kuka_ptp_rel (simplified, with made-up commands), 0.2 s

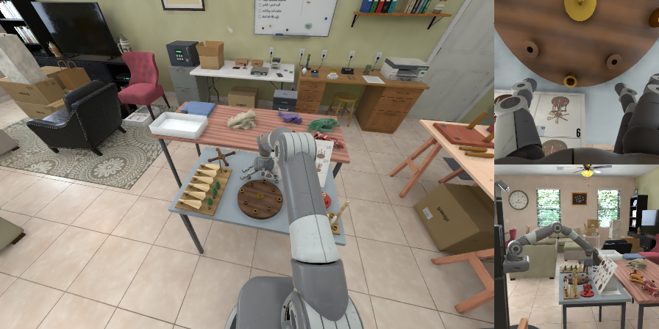R joints -5 59 3 70 -20 60 -87, 738 76 44, 0 0 -100, 18 98 0, 149, tips 0 -87 176, 30 125 157, 0 85 179, -30 125 157. Torso joints 750. Base. Head 1 44. Camera 21 158 863, 72 1 -70, 2 -100 0

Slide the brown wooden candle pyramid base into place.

PTP_REL {A1 0.05, A2 0.44, A3 0.10, A4 1.32, A5 0.45, A6 -2.16, A7 0.86}
GRIP(149.7)
